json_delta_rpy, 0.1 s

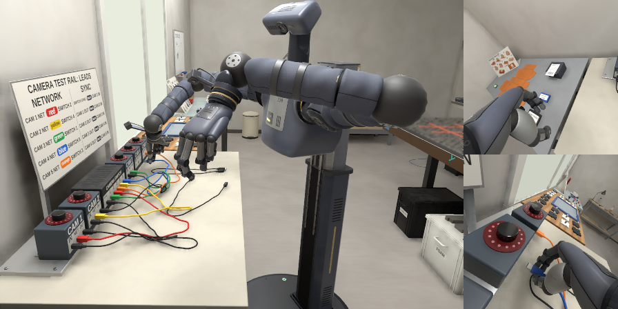R 487 -448 54, 12 -8 -99, -32 -95 4, 10, tips 15 35 124, 23 60 125, 6 59 125, -10 43 56, -22 42 51. L 495 361 300, 5 -6 -100, -82 -58 0, 33, tips 15 -22 124, 23 -71 125, 6 -71 125, -10 -40 66, -22 -39 59. Base. Camera 661 995 544, -34 -89 -31, -93 35 1

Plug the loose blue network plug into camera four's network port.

{"right": {"grip": 0.00}}
